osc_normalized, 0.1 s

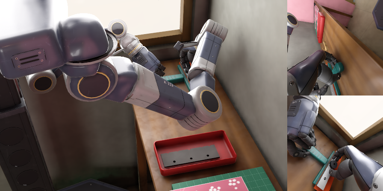R 506 94 850, 1 0 -100, 6 100 0, 34, tips 15 22 124, 24 71 125, 6 72 126, -10 40 66, -22 39 60. L 399 115 822, 64 2 -76, 10 99 11, 26, tips 15 -25 124, 24 -66 125, 6 -66 125, -10 -43 56, -22 -42 51. Base. Camera -40 -807 1638, 28 70 -66, 92 -40 -3

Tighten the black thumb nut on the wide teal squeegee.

[0.001, -0.002, 0.005, -0.005, 0.006, -0.007, 0.40, 0.000, 0.028, 0.000, -0.001, -0.030, 0.000, 0.000, -0.024, 0.000, 0.000, 0.000, 0.000, 0.000, 0.000, 0.000, 0.000, 0.000, 0.000, 0.000, 0.000, 0.000, 0.75, 0.000, 0.000, 0.000, 0.000, 0.000, 0.000, 0.000, 0.000, 0.000, 0.000, 0.000, 0.000, 0.000, 0.000, 0.000, 0.000, 0.000, 0.000]
